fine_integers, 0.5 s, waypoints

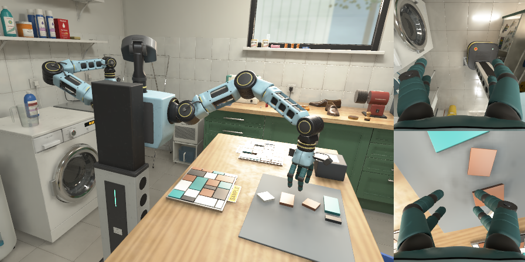R -4 -727 57, 1 1 -100, -94 35 0, 54, tips 19 -35 131, 19 35 131, -19 35 131, -19 -35 131. L 300 349 200, -1 0 -100, 0 -100 0, 112, tips 19 66 131, 19 -66 131, -19 -66 131, -19 66 131. Base. Camera -899 -647 522, 89 33 -32, 36 -93 3
-351,-72663,5675,-17899,25670,112,5388,1868,-3530,13075,1857,3478,13073,-1857,3537,13131,-1857,-3543,13073,29960,34920,20011,-31371,-46,111,11170,1856,6610,13105,1857,-6606,13105,-1857,-6606,13105,-1857,6613,13102,0,0,0

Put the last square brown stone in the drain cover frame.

-6462,-77266,4317,-16907,26494,-41,5438,1867,-3549,13077,1857,3450,13079,-1857,3529,13137,-1857,-3489,13078,29960,34907,20031,-31358,-65,89,11170,1855,6610,13105,1857,-6606,13105,-1857,-6606,13105,-1857,6613,13102,-19,9,-1
